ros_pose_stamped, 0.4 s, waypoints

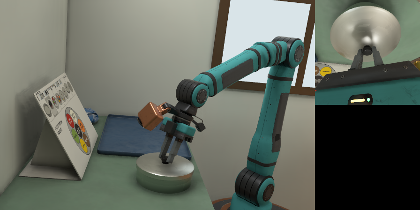R 476 373 82, 28 25 -93, -67 74 0, 28. Camera 515 1438 511, 1 -97 -24, -99 -3 10
pose: {position: {x: 0.4759, y: 0.3726, z: 0.0817}, orientation: {x: -0.350, y: 0.917, z: 0.070, w: 0.179}}
gripper: {position: 0.0278}

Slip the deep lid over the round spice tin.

pose: {position: {x: 0.4758, y: 0.3723, z: 0.0813}, orientation: {x: -0.350, y: 0.917, z: 0.070, w: 0.178}}
gripper: {position: 0.0477}
